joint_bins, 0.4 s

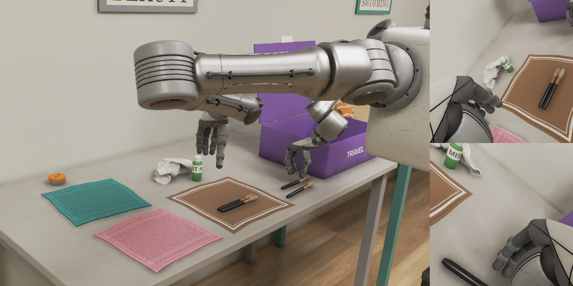R joints 79 58 -118 110 -160 46 -68, 552 -280 49, 1 -1 -100, 100 2 1, 25, tips 15 30 134, 25 72 136, 6 72 136, -11 72 132. L joints 56 80 -80 144 35 -55 65, 482 217 232, -5 2 -100, -88 48 5, 104, tips 9 10 133, 25 -112 135, 7 -113 135, -11 -113 131. Torso joints 828. Base. Camera -357 1099 667, 66 -69 -31, -71 -71 7

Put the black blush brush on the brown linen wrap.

118 128 133 120 126 123 123 62 128 128 128 128 128 128 128 128 128 128 128 128 129 129 128 129 130 128 128 255 128 128 128 128 128 128 128 128 128 128 128 128 126 128 128 128
